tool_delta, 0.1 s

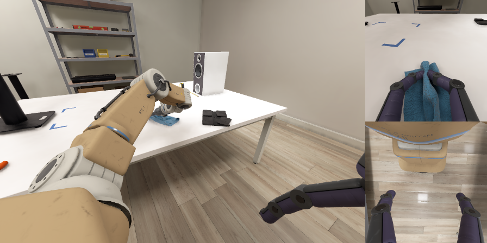R 141 174 28, -15 99 -8, -46 0 89, 126, tips 0 -74 146, 0 74 147. L -178 338 755, -59 47 65, 74 -1 68, 0, tips 0 9 144, 0 -8 144. Camera 360, 0 46 89, 100 0 0

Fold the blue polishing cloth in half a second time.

R500500500 L509504496498499501499t500495498i500508497
